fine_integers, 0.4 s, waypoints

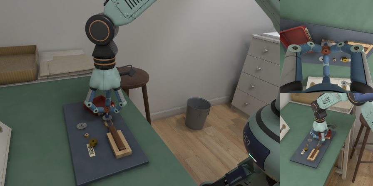R 542 -4 57, 0 1 -100, -10 99 1, 23, tips 0 -22 132, 17 9 132, -16 9 132. Base. Camera 426 492 396, 3 -88 -48, -100 -5 4
54217,-445,5691,-1639,31372,100,2331,0,-2157,13227,1658,929,13218,-1620,870,13244,0,0,0

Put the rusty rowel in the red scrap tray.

54708,-1303,6644,-1641,31382,104,910,0,-1992,13116,1368,768,13022,-1212,622,13026,2,1,0
